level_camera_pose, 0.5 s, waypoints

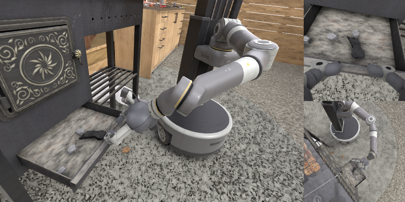R -96 384 407, -73 66 21, 23 -6 97, 46, tips 0 -36 158, 30 125 157, 0 33 160, -30 125 157. Camera 470, 5 54 84, 100 -10 0
R476596352427566521523494597046t500500500i500500500m500500500r500500500

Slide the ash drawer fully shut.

R490607354423557527533500595046
